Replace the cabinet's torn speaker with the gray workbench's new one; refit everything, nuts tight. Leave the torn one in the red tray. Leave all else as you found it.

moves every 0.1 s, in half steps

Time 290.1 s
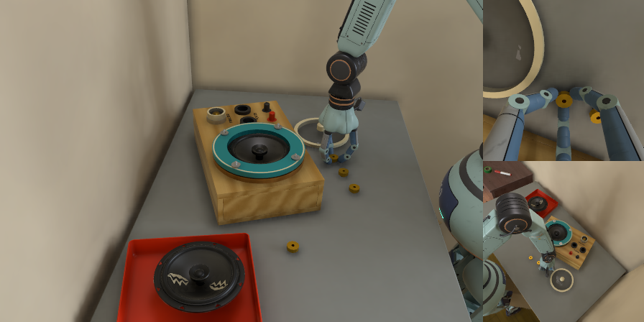C535 R564666496500600500524500403021t500482647i516510648m484509648e591523478

R500500500t500507496i491494494m509495494
R500488500t500510495i487492493m512493493
R498472500500498500500i488493494
R498450500500492500500i488494494
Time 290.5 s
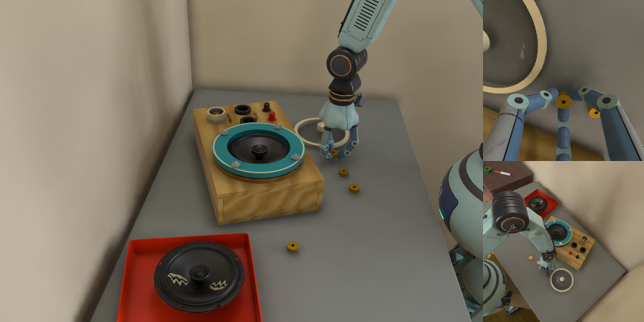C535 R564662496500600500525500403019t500483646i515508646m485509646e592521477

R496434500500484500500
R492426498500480500500
R484428496498480500500
R472428495498478500500
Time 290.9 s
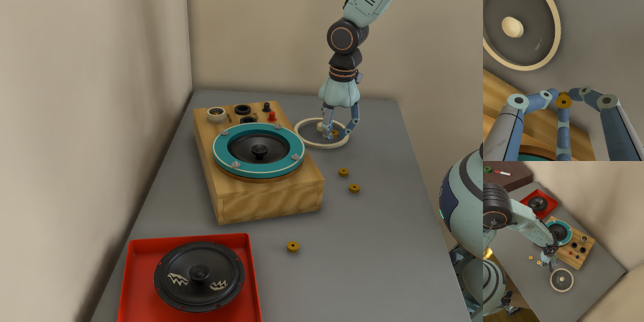C535 R561646495499600500539500408019t500483646i515508646m485509646e602513471

R464432493500478498500
R458434493500478498500
R454438493500478500500
R448448489500480500500
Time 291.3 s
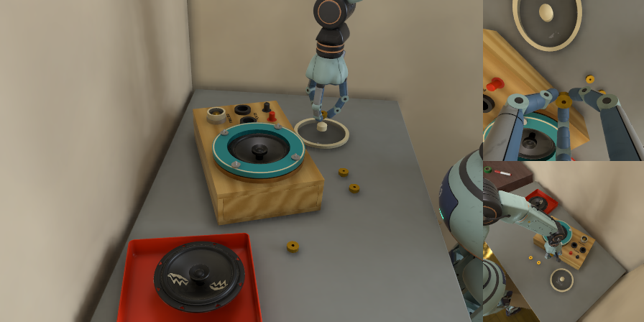C535 R552632493500600500554500416019t500483646i515508646m485509646e607509466

R440456488500480500500
R432474488500478500500
R426486486498478500500
R426496486498480500500
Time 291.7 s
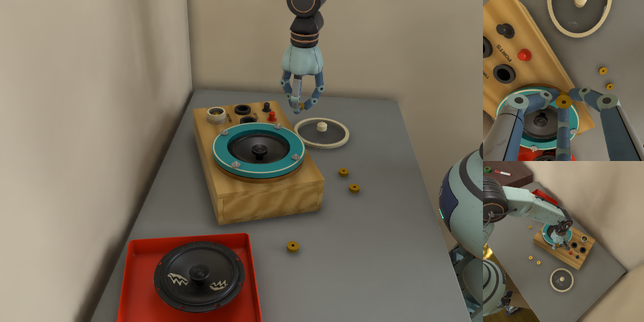C535 R536626490501600500567499426019t500483646i515508646m485509646e601512465

R434500488500482502500
R450502491500486502500i488495495m512493494
R468502493500492502500
R484502496500496502500
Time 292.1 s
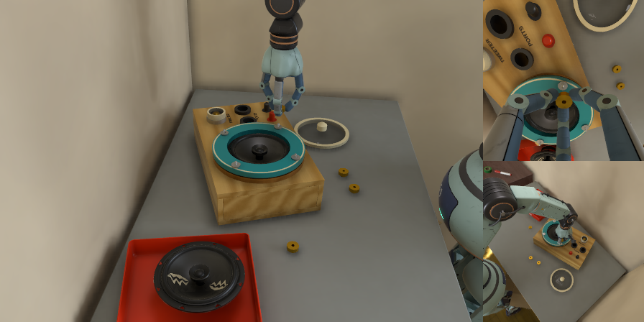C535 R527627488500600500574500432019t500483646i515509646m485509646e595516465

hold
hold
hold
hold
R500512500500488500500
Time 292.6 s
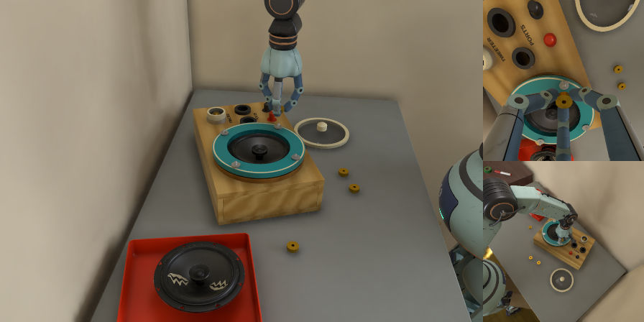C535 R526627488500600500575500433019t500483646i515509646m485509646e594516465

R500524502500476500500
R500530502500474500500
R500528500500478500500
R500520500500488500500
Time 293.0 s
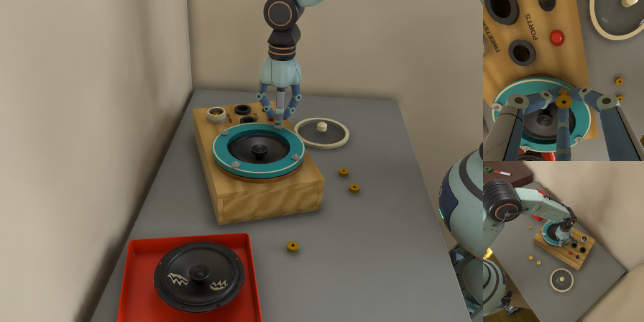C535 R526633489500600500585500447019t500483646i515509646m485509646e592518466

R500512500
R500506500
R500504500
hold
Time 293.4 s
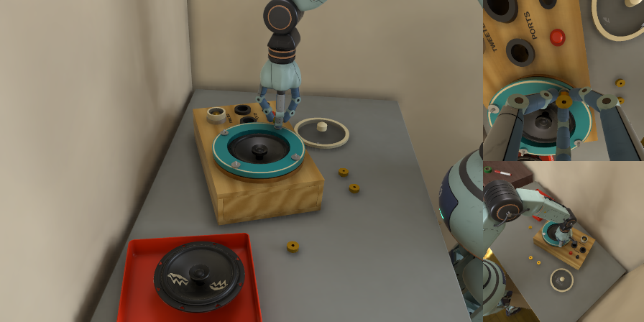C535 R526635489500600500585500448019t500483646i515509646m485509646e591519466

R500502500
hold
hold
R500500500500506500500
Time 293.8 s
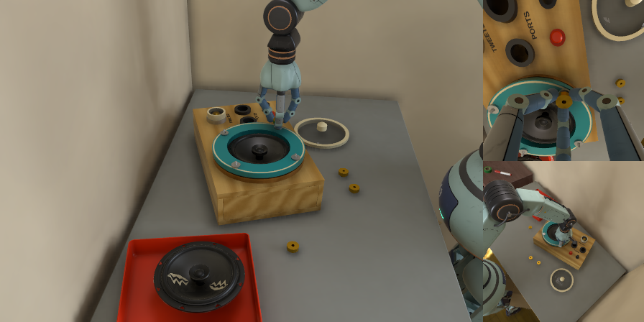C535 R526635489500600500585500447019t500483646i515509646m485509646e591519466

R500502500500512500500
R500504500500524500500
R500504500500540500500
R500502498500570500500
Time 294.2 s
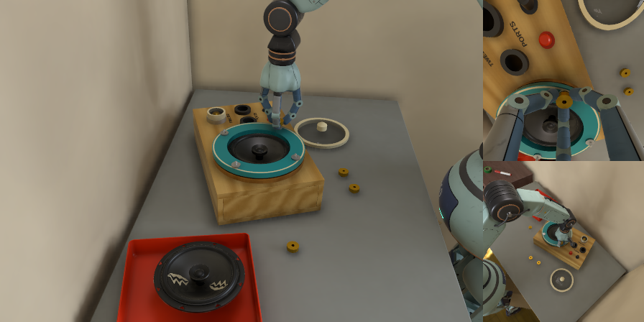C535 R526635489500600500569500428019t500484646i515509646m485509646e590519466

R500502498500598500500
R500502498500612500500
R500500498500612500500
R500502498500616500500
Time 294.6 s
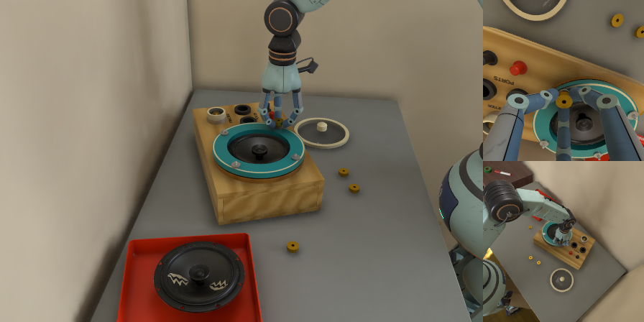C535 R527636489500600500492500400019t500483646i516508646m485509646e590519466

R500502498500614500500
R498500498500614500500
R498502498498614500500
R498502498498614500500
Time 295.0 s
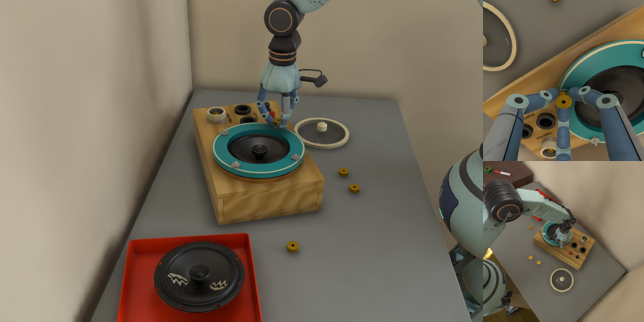C535 R527636488500600500419500442019t500483646i515508646m485509646e590519466

R498500500500614500500
R498502500500614500500i487496494
R498502500500616500500
R498502500500616500500
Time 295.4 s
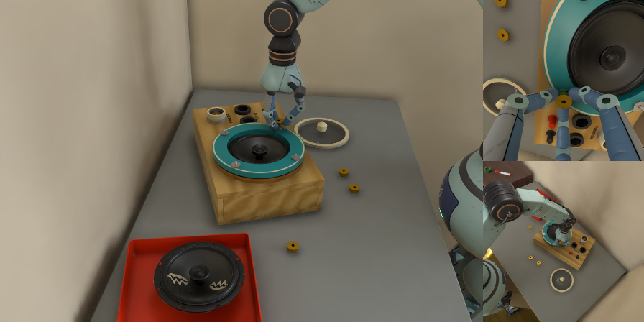C535 R527636488500600500403500525019t500483646i515508646m485508646e590519466

R498502500500614500500
R498502500500614500500
R498502500500616500500
R500502500500616500500
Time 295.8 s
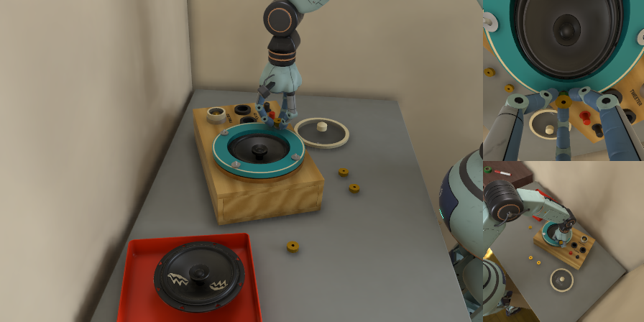C535 R526636488500600500457500590019t500483646i515509646m485508646e590520466

R500502500500614500500
R500502500500612500500
R500502500500616500500
R500502500500614500500
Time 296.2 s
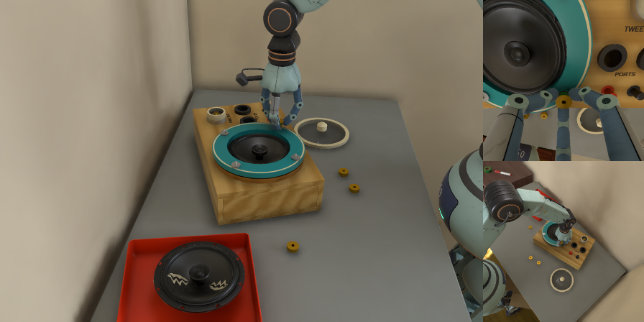C535 R526636488500600500541500591019t500483646i515509646m485509646e590520466

R500502500502614500500
R500502500502614500500
R500502500500614500500
R502502500500616500500
